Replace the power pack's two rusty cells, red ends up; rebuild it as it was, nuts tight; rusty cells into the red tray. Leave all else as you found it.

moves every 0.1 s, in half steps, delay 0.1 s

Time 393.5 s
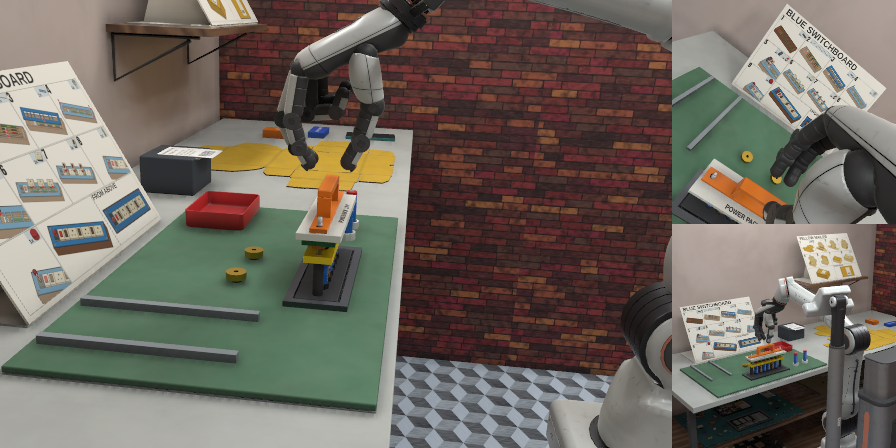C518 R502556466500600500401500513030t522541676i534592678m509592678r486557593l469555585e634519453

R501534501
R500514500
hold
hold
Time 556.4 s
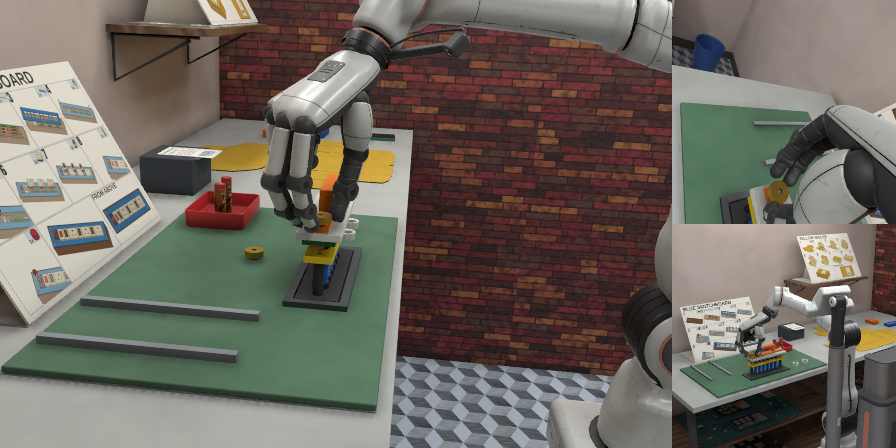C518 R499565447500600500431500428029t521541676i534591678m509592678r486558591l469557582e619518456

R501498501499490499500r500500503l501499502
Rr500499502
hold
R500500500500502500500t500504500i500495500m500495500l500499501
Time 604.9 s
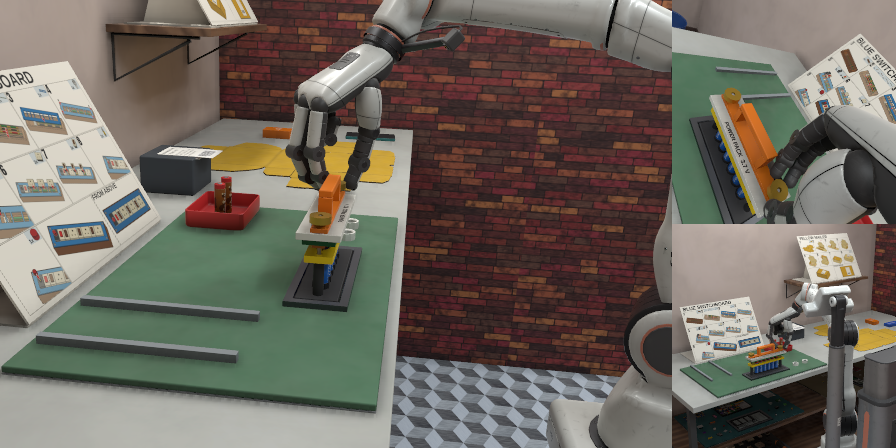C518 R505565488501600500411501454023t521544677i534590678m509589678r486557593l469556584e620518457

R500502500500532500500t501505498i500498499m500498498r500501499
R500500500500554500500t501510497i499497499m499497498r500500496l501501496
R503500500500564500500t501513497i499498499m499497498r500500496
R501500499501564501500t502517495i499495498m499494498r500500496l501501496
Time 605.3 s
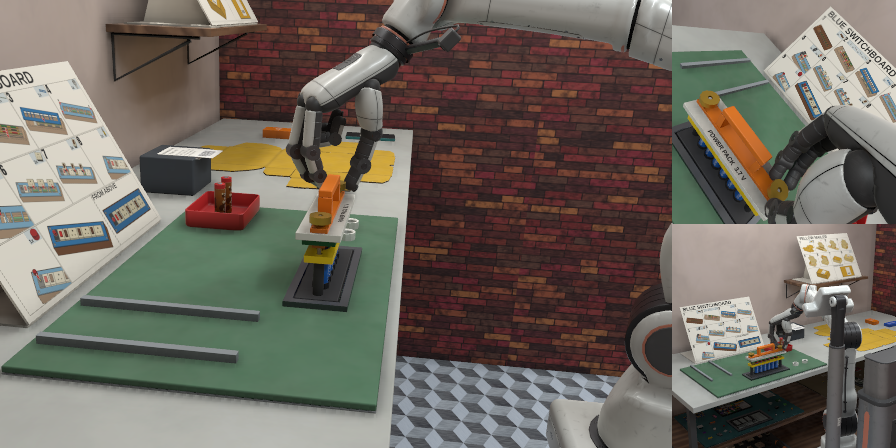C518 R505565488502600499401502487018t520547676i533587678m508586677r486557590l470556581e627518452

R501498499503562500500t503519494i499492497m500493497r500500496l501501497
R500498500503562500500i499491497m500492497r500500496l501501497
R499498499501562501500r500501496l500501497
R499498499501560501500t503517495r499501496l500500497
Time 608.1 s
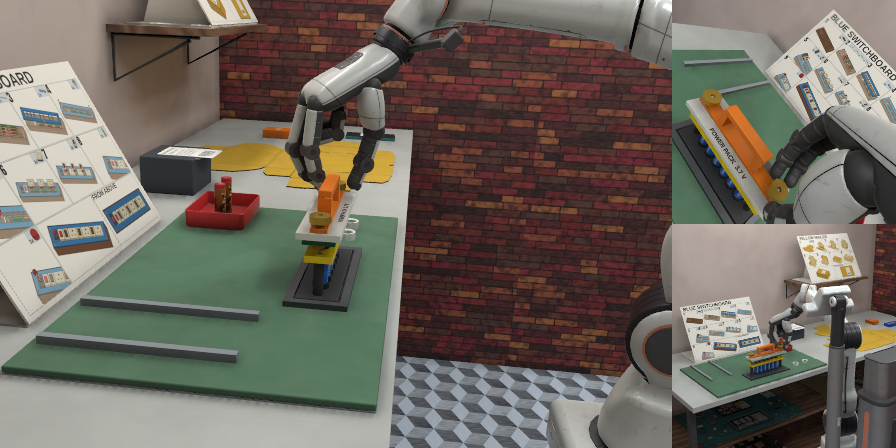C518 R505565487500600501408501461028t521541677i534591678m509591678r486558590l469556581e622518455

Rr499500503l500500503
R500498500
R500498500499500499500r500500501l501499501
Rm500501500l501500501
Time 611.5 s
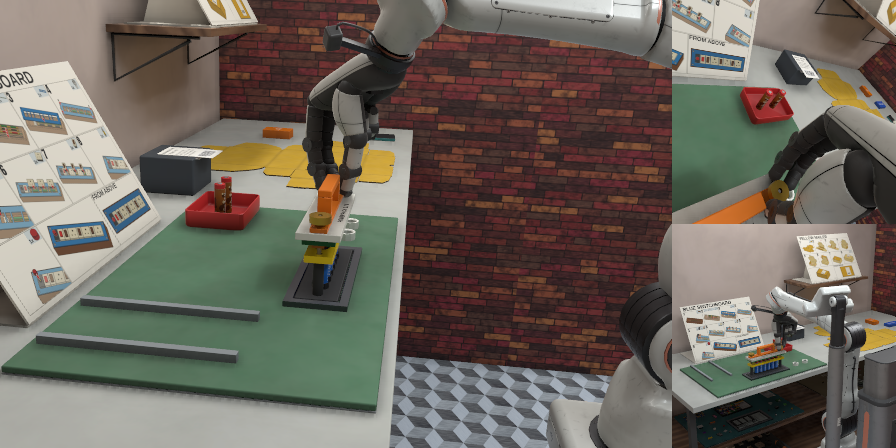C518 R505565487501600499438501579021t521544677i534587678m509587677r486561579l469559572e631518454

R503496500500432503500t500497500i500504500m500504500
R501496501500436503500m500502500
R501496501500438503500i500502500r500499502l500499502
R501496501499440501500r500497509l501497508
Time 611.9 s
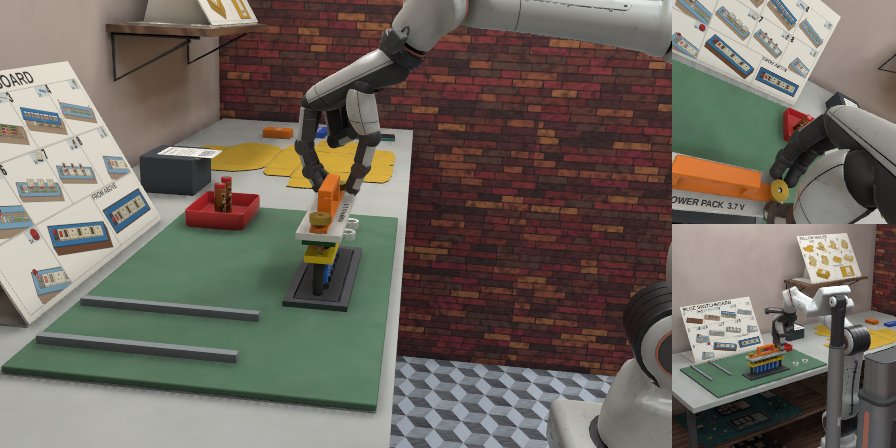C518 R505565487502600500408501538028t521541677i534591678m509591677r486561579l469559572e634519451

R501498501499440501500m500501501r500499507l501498505
R501500501499438501500r500499504l502497505
R501498501499436501500r500500503l501498504
R501498501499436501500r500501504
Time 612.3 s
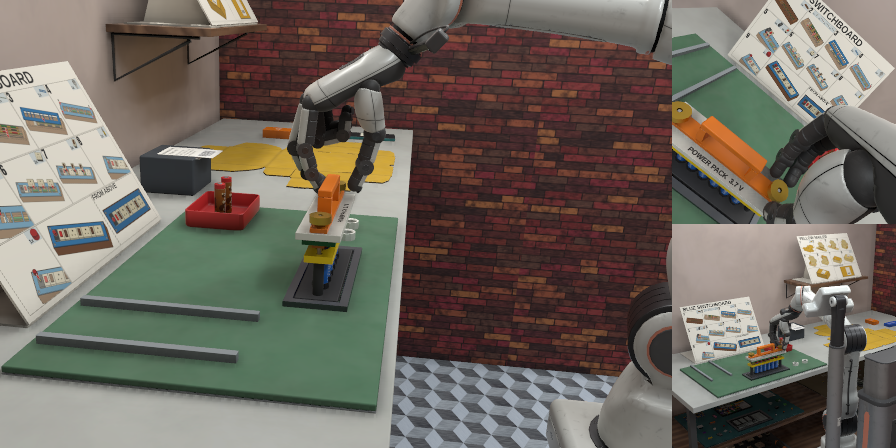C518 R505565487501600501401501486029t521541677i534592678m509592678r486558588l470555580e628518452

R501500501497444500500r500500503
R500500500497468500500r500500503l500500502
hold
Rr500499502l500501502
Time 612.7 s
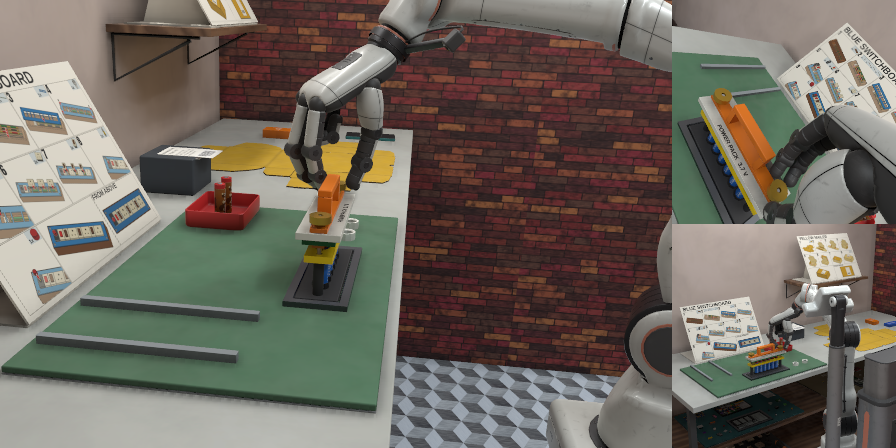C518 R505565488500600501408500460029t521541677i534592678m509592678r486559591l470555583e622518455

hold
Rr500499501
Rt500501500i500498500m500498500
R501500501500502500500t500505500i500494500m500494500
R501502501500504500500m500495500
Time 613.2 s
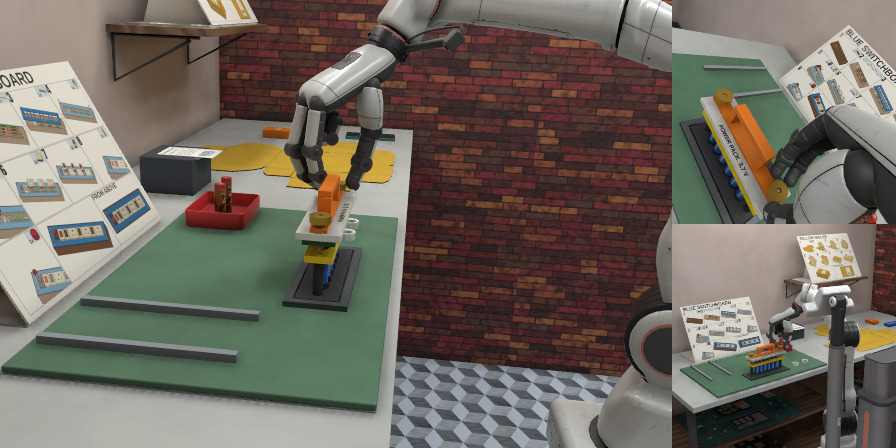C518 R505565488500600500408500461025t521543677i534590678m509589678r486557593l469555585e622518455

R500502500500506500500t501506499i499496499m500497499
R500502500500506500500t502513496i499494497m500495497r500500496l501501497
R500502500500524500500t502515496i499493498m500494497l501501496
R501500499500548500500r500500496
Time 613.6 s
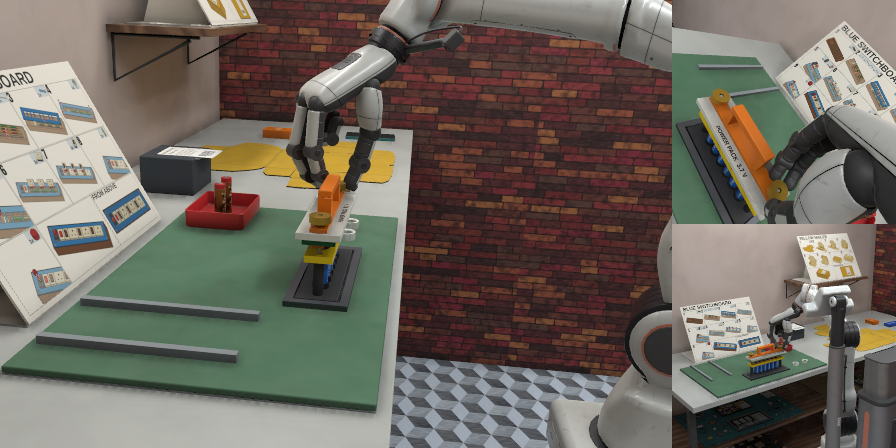C518 R505565488501600500406500466019t521546676i534586677m509585677r486557591l470556583e624518454

R501500499500560500500t502517495i498493498m499494498r500500496l501501496
R500500500501562501500t503515496m499495498r500500496
R500500500501562501500t503513496i499494498m500496498r499501496l501501497
R500500500503562500500t502512497m500497499r499501496l500501497
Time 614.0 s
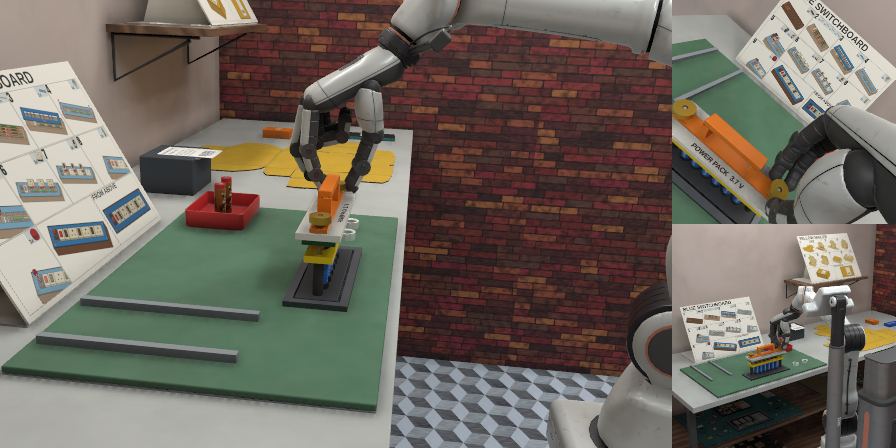C518 R505565487501600499401501510018t521546676i533586678m508585677r486557586l470557578e633518451

R500500500501562499500t502511497i499495499r500501496l500501497
R499500499500562500500r500501496l500501497
R499500499501562501500t502510497l500501497
R500500500503570500500m500497499r499502498
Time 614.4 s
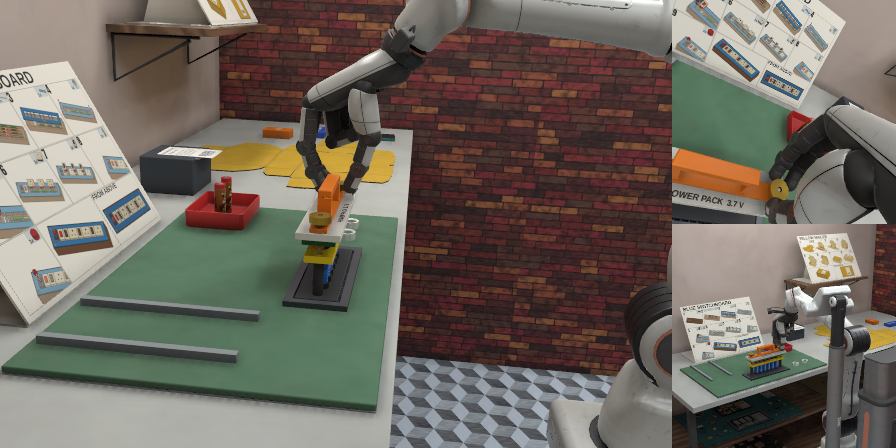C518 R505565487500600498419501559018t521546676i533587678m509585677r486559581l469559574e635519453

R499500501501578499500t502509497
R499500501501568499500r499502499l500500499
R497500500501536499500t502511497
Rt502513497i499494498m500496499r500501499
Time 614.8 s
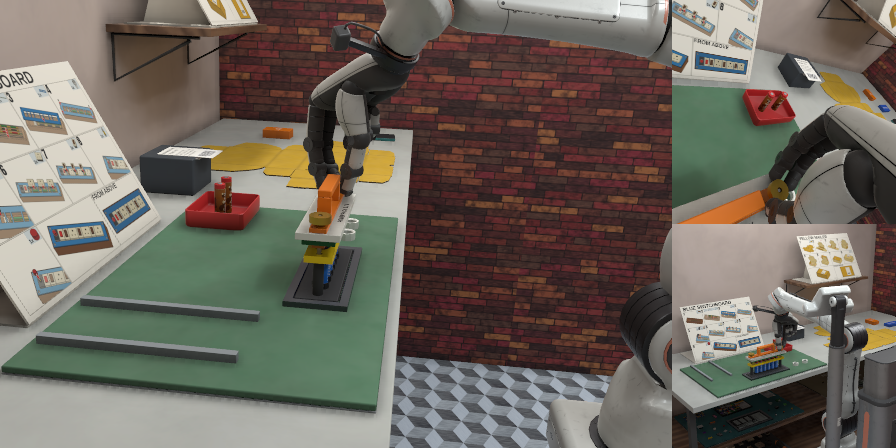C518 R505565487498600499453500588019t520546676i533586678m509585677r485560580l469559572e628518455

R500500503500502497500t503514497
Rm500496498
Rt503513496
Rt502511497i499496499m500497499
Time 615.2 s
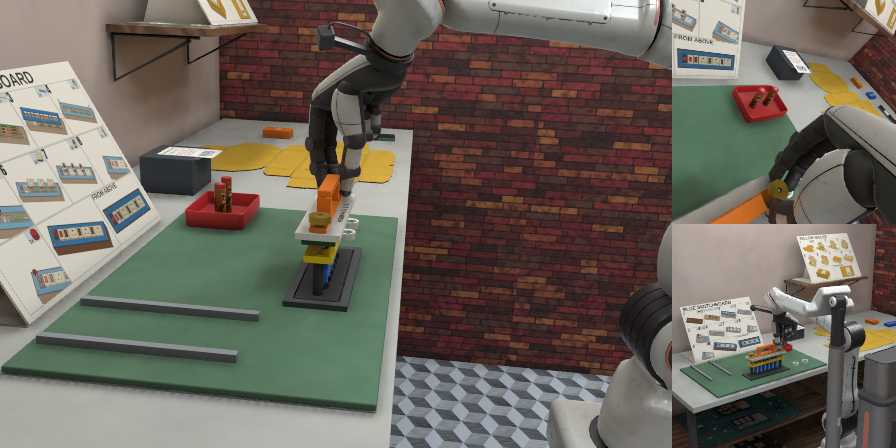C518 R505565487499600500455500589018t520546676i533586678m509585677r486561579l469559572e627518455

R500500500500498500500t501507498i500497499m500498499
R500500500500494500500t500501500i500499500m500499500
R501500501500480500500t500499500i500501500m500501500
R501498501500452500500t500499500m500502500
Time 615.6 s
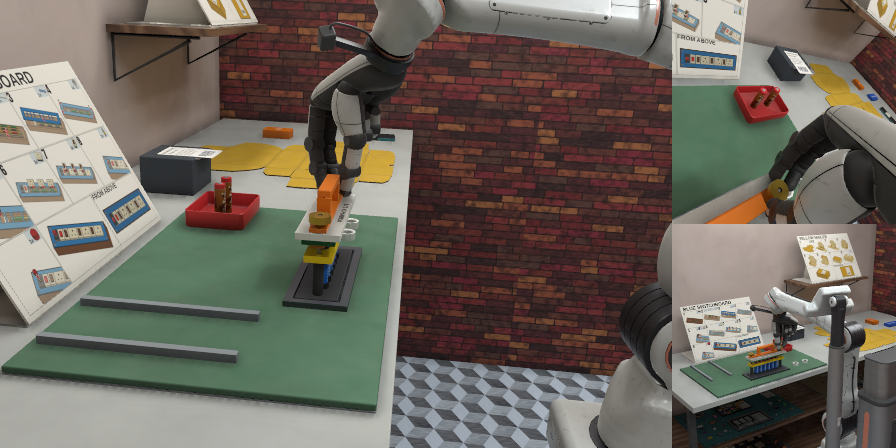C518 R504565487500600500451500587020t520545676i534587678m509585677r486561579l469559572e628518455

R501498501500432500500t500498500i500502500m500503500
R501496501501430501500t500498500i500503500m500503500
R501496501500434503500t500498500
R501496501499438501500
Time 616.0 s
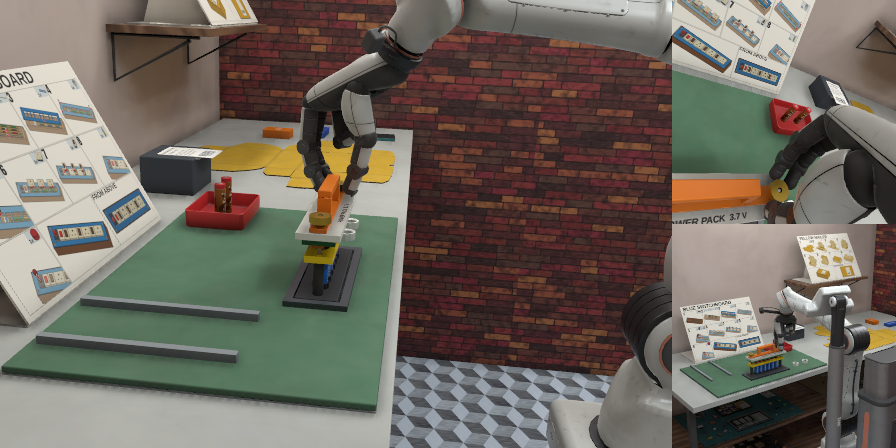C518 R505565487502600500416501554025t520542676i533590678m509589677r486561579l469559572e634519452

R501496501500438503500i500501500m500502500r500499502l500499502
R501496501500438503500t501500500r500497509l501497508
R501498501499442501500i500501500m500502501r500499507l501498505
R501500501499440501500r500499504l502497505
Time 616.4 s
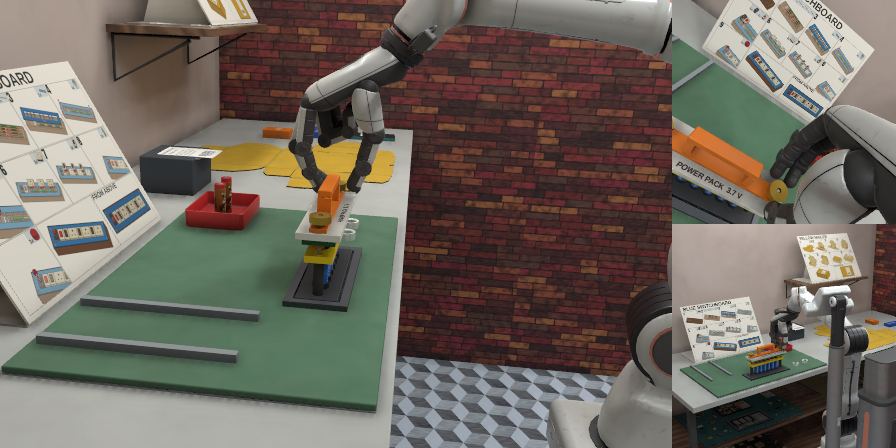C518 R505565487501600501400501504028t521542676i533591678m509591677r486558586l469557578e631518451

R501500501499436501500r500500503l501498504
R501498501497436500500l501498504
R500498500497456500500r500500503
R500500500497480500500r500500503l501500502
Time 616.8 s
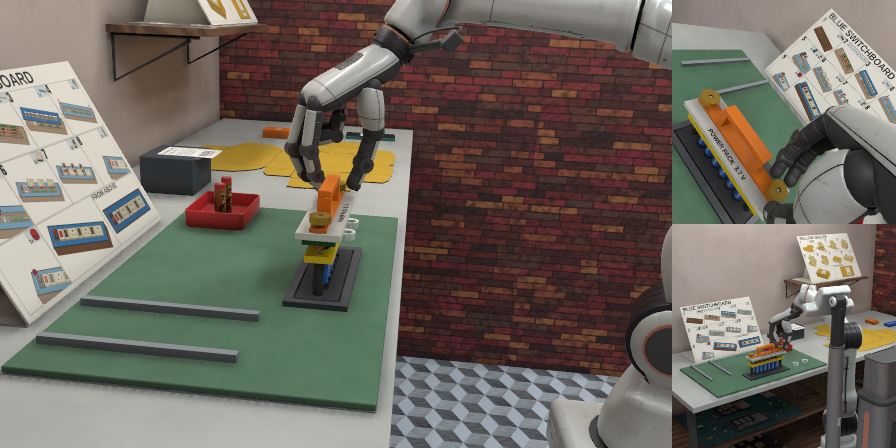C518 R505565488500600501407500462028t521542676i533591678m509592678r486558590l470554582e623518455

Rr500500503
Rl500501502
Rr500499502
hold
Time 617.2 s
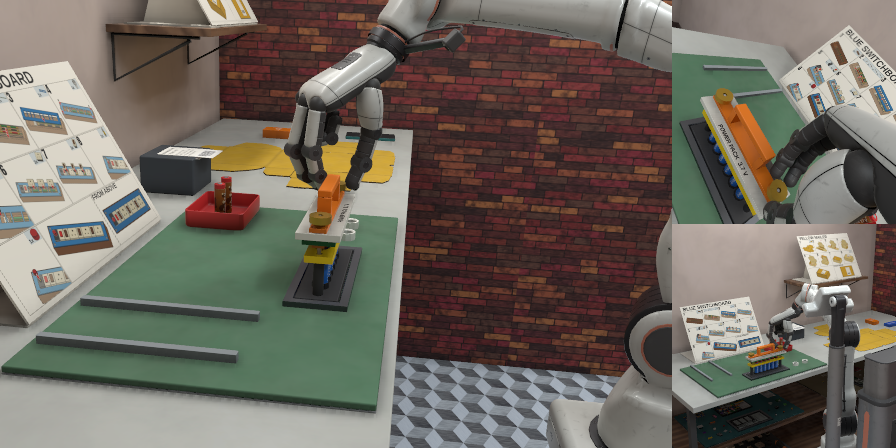C518 R505565488500600500408500460028t521542676i533591678m509592678r486557593l470555585e622518455

Rt500503500i500496500m500496500
R501500499500504500500t500505500i500495500m500495500
R501502499500506500500
R501502499500506500500t501504499i500498499m500499499r500500499l501501499
R500502500499514499500t501505499r500500497l501501497
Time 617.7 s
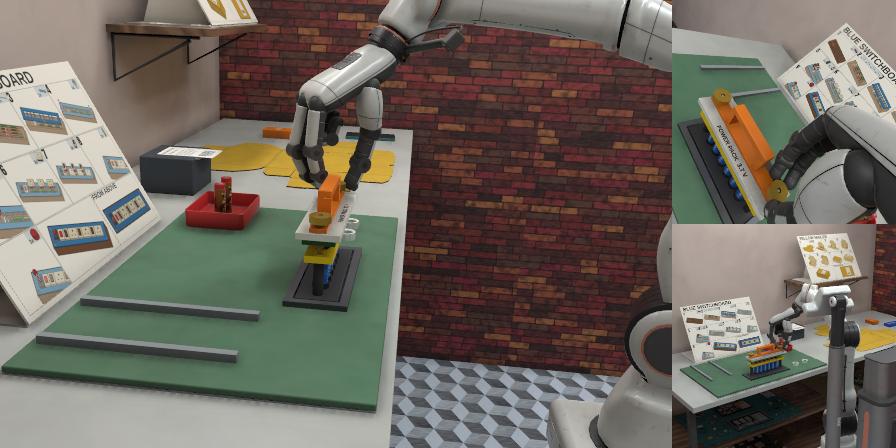C518 R505565487500600500407500463023t521544677i534589679m509587678r486557594l470555585e623518455

R500502500500536500500t501508498i499495499m500497499r500500496l501501497
R501500499500554500500t501509498r500500496l500500496
R501498499500562500500t502509498i499496499m500496499r500501496l500501497
R500498500501562501500t503510498i500496499l500501497
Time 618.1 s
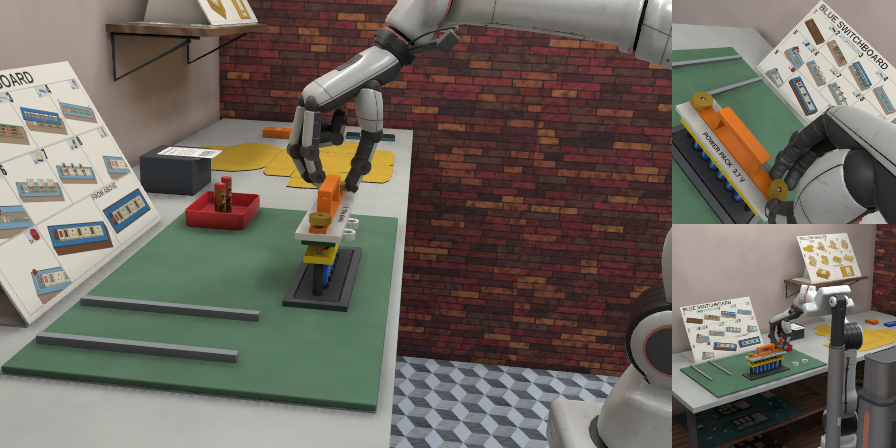C518 R505565487501600499400501499019t520546676i533587678m509586677r486558588l470556580e630518452

R500498497501562501500t503511497i500495498m500495498r500501497l500501498
R500498497503562500500t503512497r499501497l500501498
R499500499503562500500t503513496i499494498m500494498r499501497l500501497
R499498499501562501500t503514497r500501496l500501497
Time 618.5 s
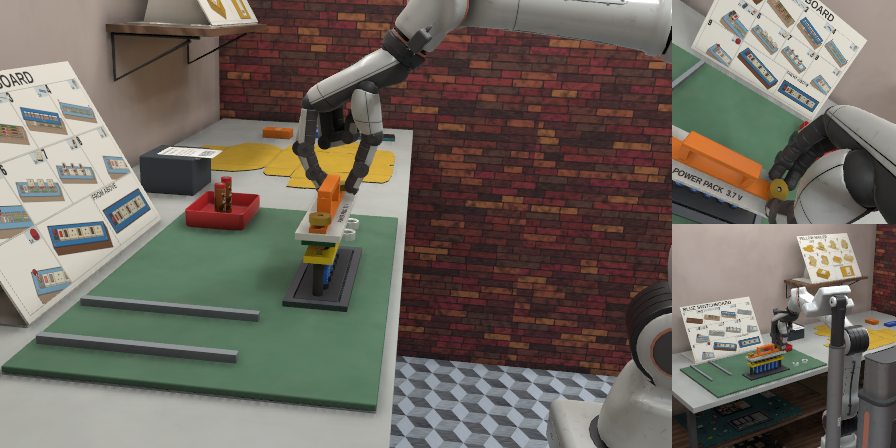C518 R505565487501600499408501538019t520546676i534586677m509586677r486559585l469558577e635519452

R497498500501566501500t503513497r500501496l501501497
R497498500501574499500r500501497l501501497
R499498501501578499500t503511497i499495499m499495498r500502498
R497498500501556499500t503510497i499496499m499496498r500502498l500500499
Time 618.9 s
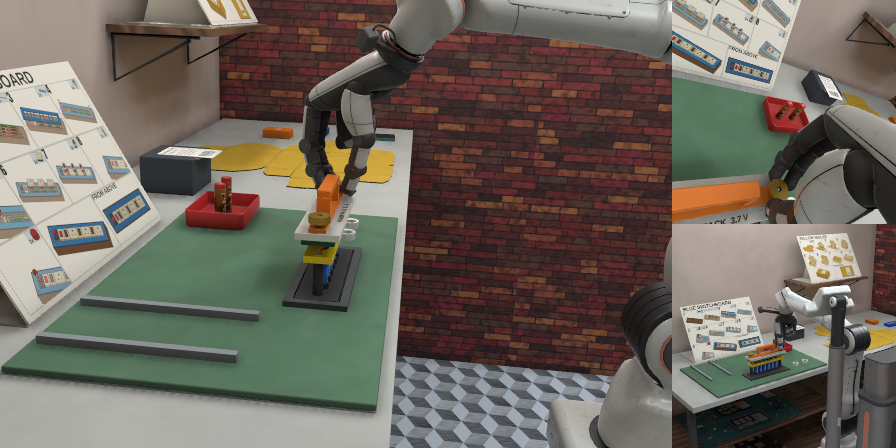C518 R505565487500600499440501580018t520546677i534586678m509586677r486560581l469559573e629518455

Rt503509498m500497499
R499500501501504499500t503508498i499496499m500497499
hold
Rt503508498i499497499
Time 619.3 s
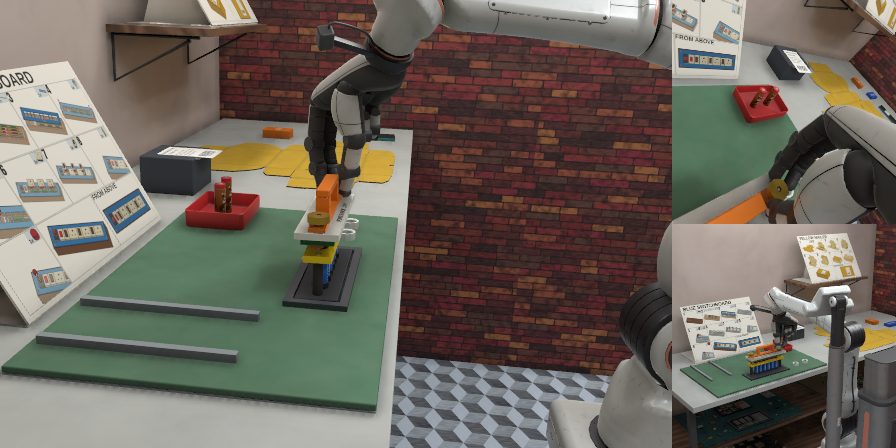C518 R504565487499600500455500589019t520546676i534586678m509586678r486561580l469559573e626518455

hold
Rt503507498
R501500501500498500500t502504499i500498499m500498499
R501500501500494500500t500501500i500499500m500499500
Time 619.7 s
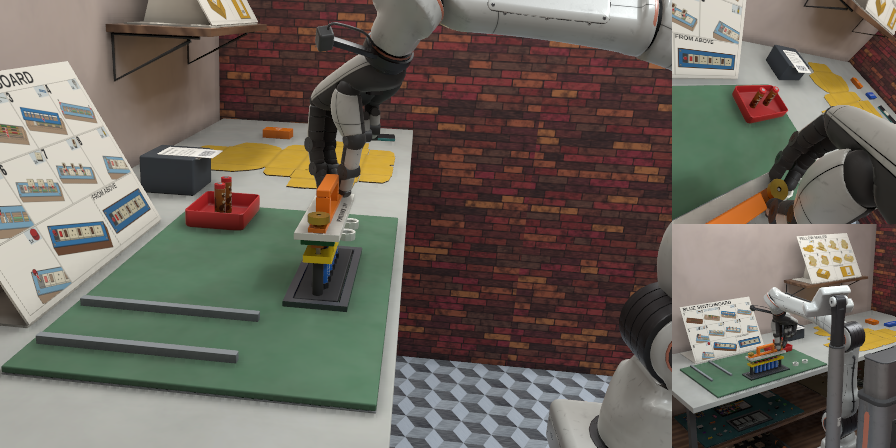C518 R504565487500600500454500589019t520545676i534586678m509586677r486561580l469559573e627518455

R500498500500480500500t500499500i500501500m500501500
R499498501500452500500t500499500i500502500m500502500
R501498501500432500500t500499500i500503500m500503500
R503494503500430503500t500498500i500503500m500503500
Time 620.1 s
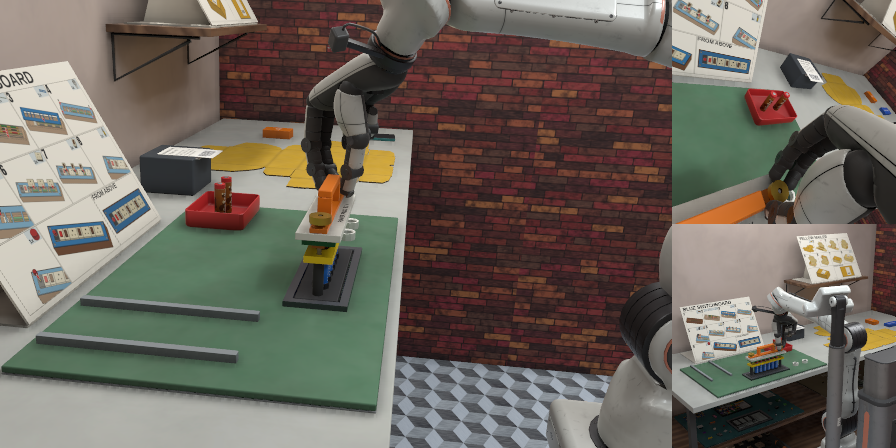C518 R504565487502600500428501569024t520543677i534589678m509588678r486561580l469559573e632518454

R501496501500436503500i500503500m500503500
R501496501499436501500t501499500r500497504l501498503
R501498501499438501500r500496505l501496505
R501498501500438503500t501500500m500501500r500497509l501498507
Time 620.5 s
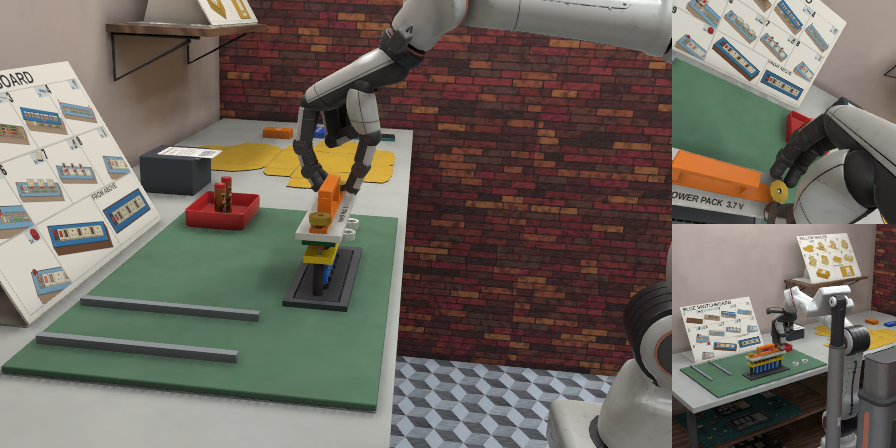C518 R504565487502600500406502533028t520542677i534591678m509591678r486559582l469558574e633519451

R501498501500440503500r500499507l500499505
R501498501499438501500r500500506l501500503
R501500501497438500500l501500502
R501500501497436500500r500500503l501500502
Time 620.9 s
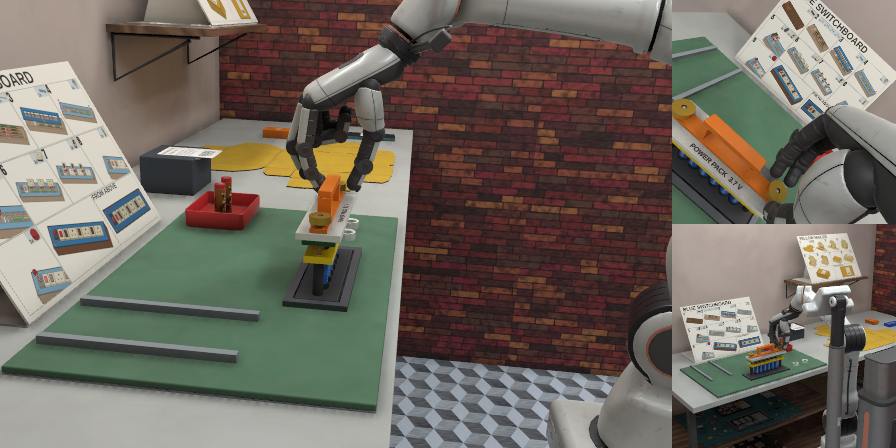C518 R505565487501600501401501486028t521542677i534591678m509592678r486557591l470556581e627518453

R501500501497454500500r500500503l500500503
hold
R501498499l500500502
hold
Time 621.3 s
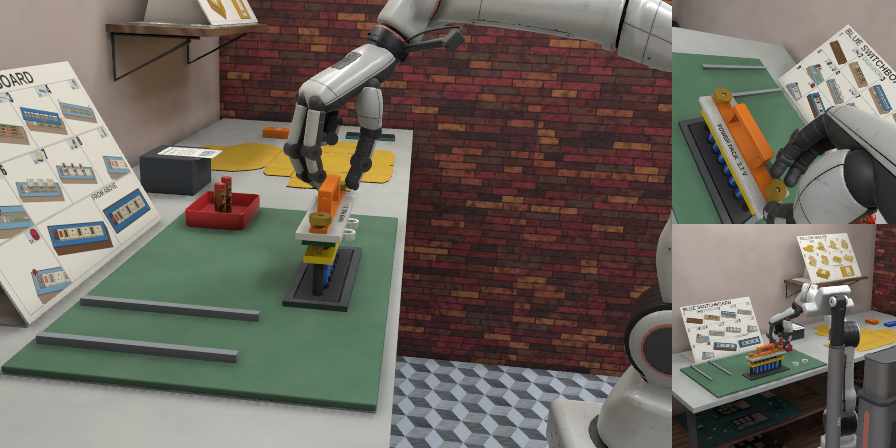C518 R505565487501600500408501461028t521542677i534591678m509592678r486557594l470556584e622518455

hold
hold
R501502499t500504500i500497500m500497500
R501504499500502500500t500505500i500496500m500496500
R501502499500504500500i500496500m500496500
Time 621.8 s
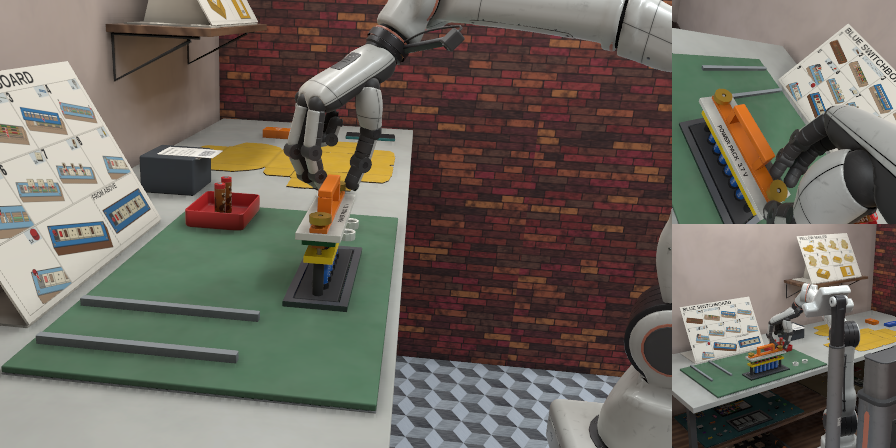C518 R505565487501600500408501462024t521544677i534590678m509589678r486557594l470556585e622518455

R501500499500510500500t501503499i500499500m500500499r500500499
R500500500500532500500t501507498i499497499m500499499r500500497l501500498
R501500501500554500500t501510497i499495498m500497499r500500496l501500496
R501498499501562501500t501510498r500500496
